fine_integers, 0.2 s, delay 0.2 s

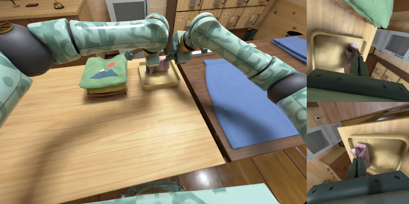R 676 -121 94, 54 33 -77, -80 -9 -60, 3. L 664 -26 94, 59 6 -81, 80 11 59, 4. Base. Head -5 55. Camera 208 -7 409, 57 -5 -82, -9 -100 0
67562,-12088,9407,-19226,15628,-2997,323,66369,-2562,9395,17420,19868,6359,383,0,0,0,-871,9601

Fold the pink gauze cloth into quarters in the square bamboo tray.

65257,-12302,6961,-19588,16131,-2411,209,64055,-2815,6945,17830,20289,5852,124,-2,-3,3,-878,9603
